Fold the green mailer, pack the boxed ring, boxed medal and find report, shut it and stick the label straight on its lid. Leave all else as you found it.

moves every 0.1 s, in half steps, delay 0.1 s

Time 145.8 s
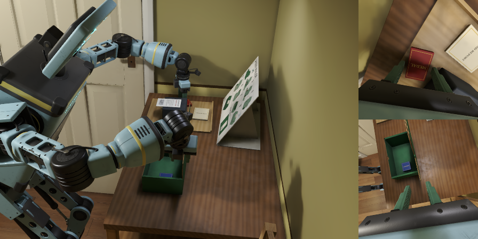C532 R501706516506589545599500488039e430671458 L504755699500600500525500403069e430685709

L500506500
hold
L500500500500502500483
hold
hold
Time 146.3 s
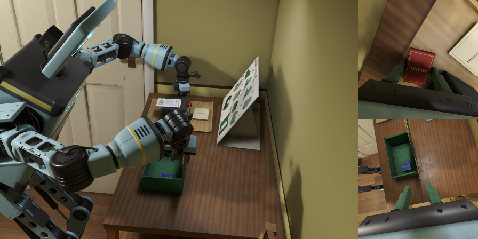C532 R501706516506589545599500488039e430671458 L504758699500600500524500403060e430685708

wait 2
L500500500500498500494
hold
L500500500500500500500
hold
L500490500
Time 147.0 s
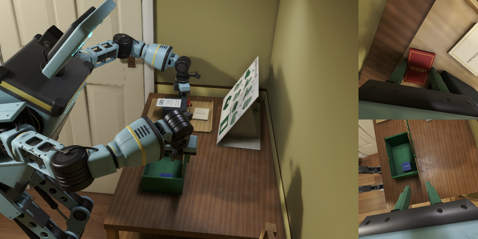C532 R501706516506589545599500488039e430671458 L504758699500600500525500403057e430685708

L500446500
L502398499
L498380487
L495388466498502501500
L491428430498506501500e505474497
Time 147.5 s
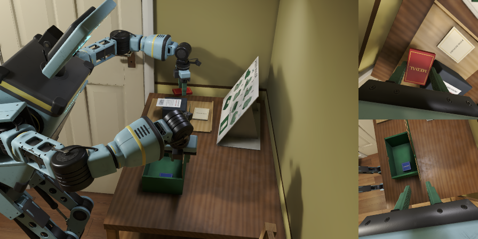C532 R501706516506589545599500488039e430671458 L504737697501600500524500403057e428680710

L489470395501510502500e516482491
L486492377501510502500e523490484
L485498376498510501500e529494479
L485500376497512500500e536492474
L485502376498512501500e541492468
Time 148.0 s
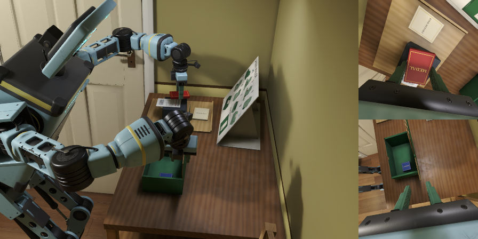C532 R502706516506589545599500488039e430670458 L500730668500600500515500401057e432676706

L485500373498510501500e548490461
L485500373500510500500e549490452
L483500374500510500500e551490444
L485500376500510500500e553488437
L486500377497510500500e553488430
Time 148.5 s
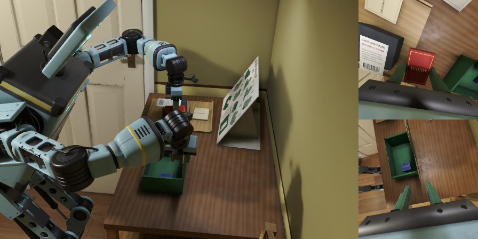C532 R501706516506589545599500488039e430671458 L496730633500600501506501400057e446673694

L485502376498510501500
L487506376500510500500
L490512377499510498500
L490518377499508498500e542504404
L490520377500508500500e536502396
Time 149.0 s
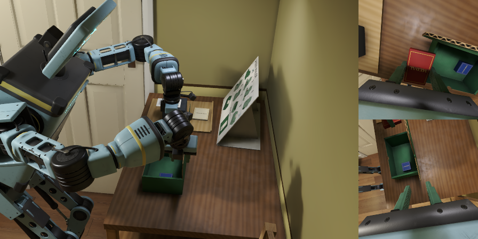C532 R502706516506589545599500488039e430671458 L492732599500600500496500400057e460672672

L490518377500508500500e527504394
L492518385499508498500e519508400
L496512429
L498506477
hold
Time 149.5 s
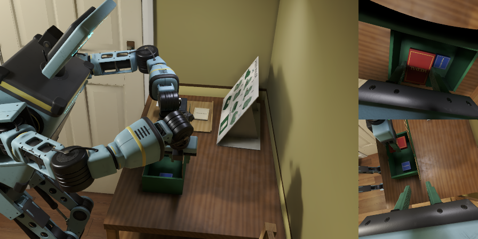C532 R502706516506589545599500488039e430671458 L490737572500600501490501400057e466674645

L501498504498500501500
hold
L500506500
L500540500
L500576500
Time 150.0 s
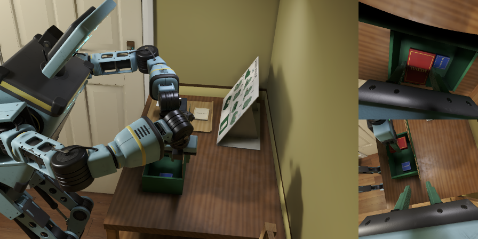C532 R501706516506589545599500488039e430670458 L490738572500600500490500400057e466674646

L501594502
L503588500e501542494
L500562500
L500534500
L500514500
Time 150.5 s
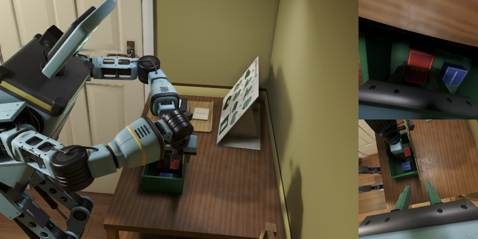C532 R502706516506589545599500488039e430670458 L490759573500600500491500400057e467685644

L500502500
hold
hold
L500502500500500500510
hold
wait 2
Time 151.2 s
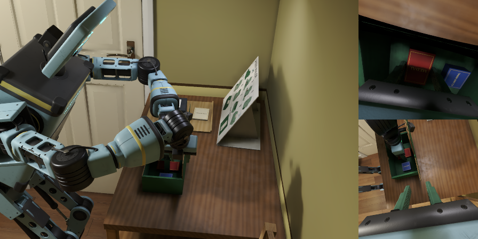C532 R501706516506589545599500488039e430670458 L490760573500600500490500400067e467686644

L500474500
L500430500
L501398504e498444514
L501394514e496440518
L505418545500510500509e491456546
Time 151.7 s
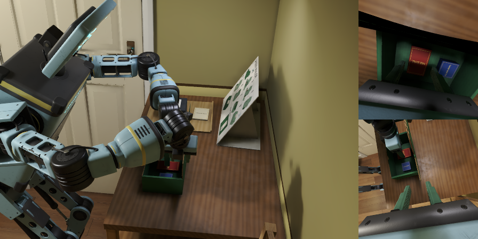C532 R501706516506589545599500488039e430670458 L490747573500600500490500400067e467679645

R500500500 L507462591500528500500e485482582
L510492623501538502510e475498609
L510500631501540502500e466502611
L516498629500544500504e460502602
L525500627500550500500e458508592
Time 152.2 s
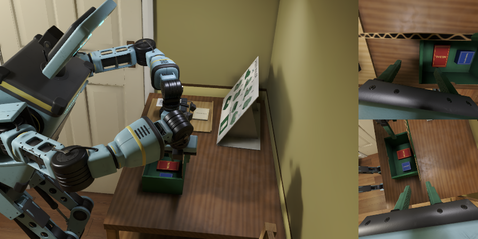C532 R501706516506589545599500488039e430671458 L492736598500600500466500406086e461674668

L537502624501556502500e460512575
L552500618501562502500e466510556
L560498614500566500500e472504543
L563500615502566499500
L563500615502568499500
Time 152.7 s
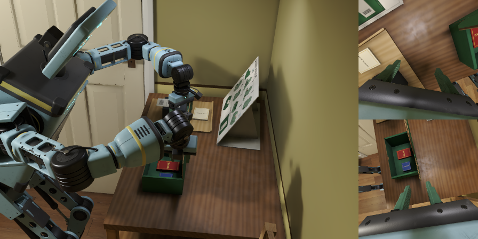C532 R501706516506589545599500488039e430671458 L504736631500600499422499437090e451676687

L563502615500568500500
L563506612500566500500
L562516613502564499500e504508495
L555542601502554499500e509516486
L546576581502540499500e518536477
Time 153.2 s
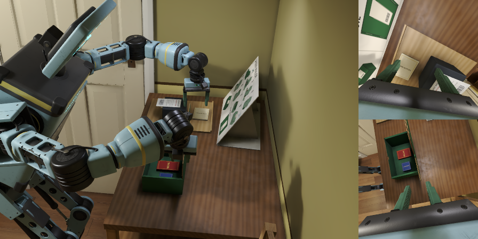C532 R501706516506589545599499488039e430671458 L521737662499600499400499495090e450679690

L530578552502526499500e516538478
L514542522
hold
hold
hold
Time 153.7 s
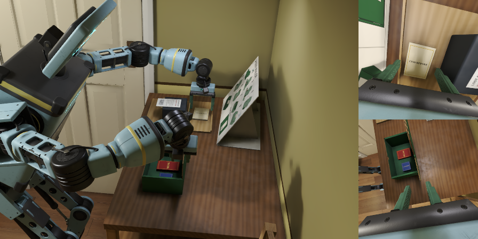C532 R501706516506589545599499488039e430670458 L528750675499600500401499515090e453685686

L502516499
L500530497502502499500
L499538498
L500536500
L500522500
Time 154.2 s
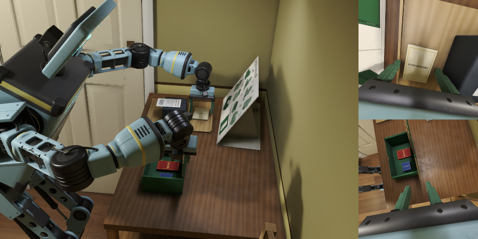C532 R501706516506589545599500488039e430671458 L528755674500600501401500516090e453688686

hold
L500510500500500503478
L500510500500500503500
hold
hold
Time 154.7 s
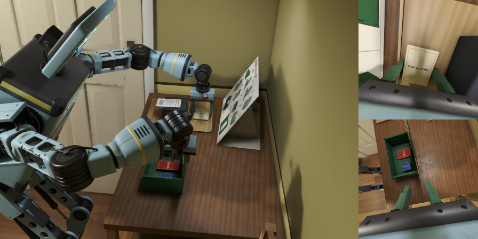C532 R501706516506589545599500488039e430671458 L529757674502600500401502516074e453689686

hold
L494510502501500504493
L494510502501500504504
hold
hold
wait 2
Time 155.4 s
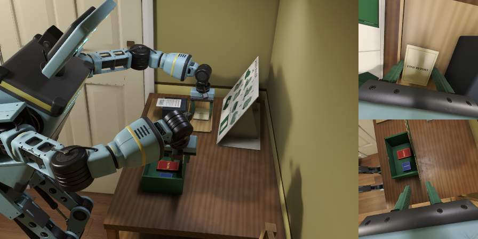C532 R501706516506589545599500488039e430671458 L529757674502600500401502516074e453689686

L494454502
L492400496502498503500
L483386470500484500500e486440518
L476422456500476500500e486454515
L486468473500484500500e493484507
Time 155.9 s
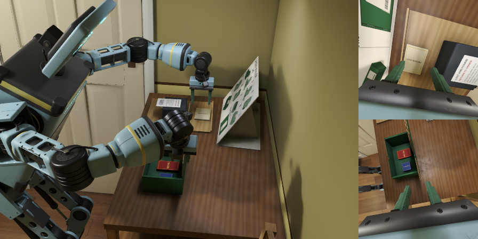C532 R501706516506589545599499488039e430670458 L526738670501600500400501508068e451681688

hold
hold
hold
L516536518500510500484
L530574535500518500480
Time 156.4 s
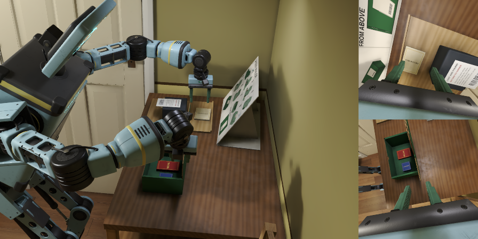C532 R501706516506589545599499488039e430670458 L525737669501600500400501505068e450679689

L528590532498514501500
L517580517500508500500
L505554506
L500530503
L494512502
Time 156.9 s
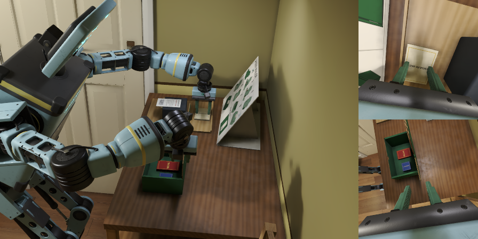C532 R501706516506589545599500488039e430670458 L530756674500600500401500514048e454689683

L486508501
L481508501
L481506501
L487498502e494490512
L495488503500500500519
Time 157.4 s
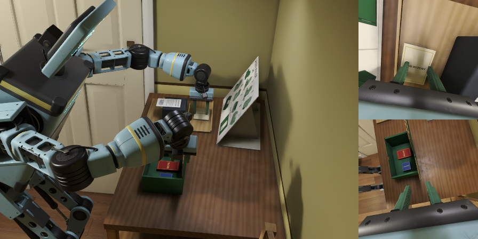C532 R501706516506589545599500488039e430670458 L527756674500600500401500514048e452689687

L500482500
L502482499500502500532
L500482500
L500484500
hold
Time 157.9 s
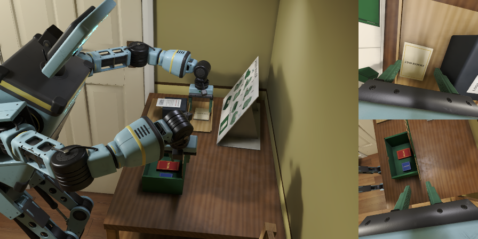C532 R501706516506589545599500488039e430670458 L526752675500600500401500514085e451686688

hold
L500500500
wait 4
L498500501
hold
hold
hold
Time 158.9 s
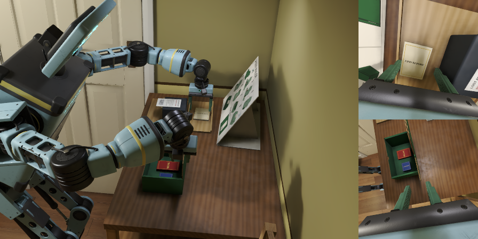C532 R501706516506589545599500488039e430670458 L526751675500600500401500514085e451686688

L506506498500500500483
L512512496500500500465
L514516495
L512516496500502500500
L509520499
